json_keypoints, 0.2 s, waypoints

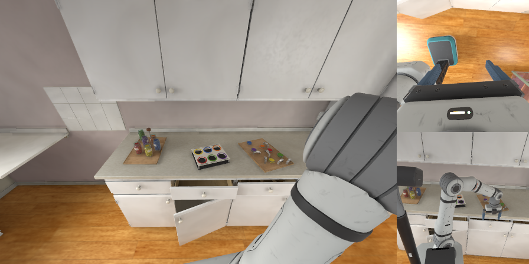R 237 -358 278, 0 0 -100, 0 -100 0, 110. Base. Head -9 32. Camera 13 136 756, 84 -13 -53, -16 -99 0
{"arm": {"points": [236.8, -358.0, 397.6, 236.7, -293.0, 277.6, 236.8, -423.0, 277.6]}, "base": [0.0, 0.0, 0.000], "head": [-0.157, 0.559]}

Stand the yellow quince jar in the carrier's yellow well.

{"base": [7.5, 1.4, 0.093]}
